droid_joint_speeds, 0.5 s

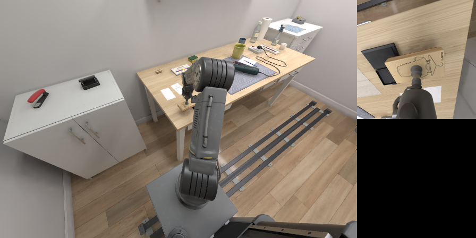R joints 43 37 16 95 -13 50 -21, 499 -260 827, 0 0 -100, 0 100 0, 0. Torso joints 392. Base. Camera 4 112 1441, 53 -32 -79, -52 -85 0

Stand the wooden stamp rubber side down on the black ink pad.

[0.26, 0.21, 0.00, -0.32, -0.04, 0.12, -0.29, 1.00, -0.001, 0.000, 0.000, 0.000]
